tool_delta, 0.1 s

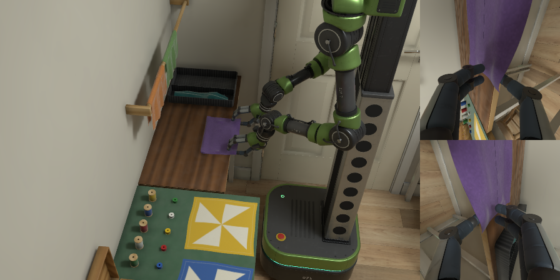R 125 1489 1760, -84 53 11, -52 -85 7, 16, tips 0 -17 146, 12 17 147, -12 15 147. L 100 1489 1565, -84 53 11, 52 85 -7, 18, tips 0 18 145, 12 -17 147, -12 -17 147. Base. Camera 1506, 0 68 74, 100 0 0

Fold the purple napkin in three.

R500496500500500500490t500506500i500495500m500494500 L500503499500500500491t500495500i500505500m500505500 B500500500
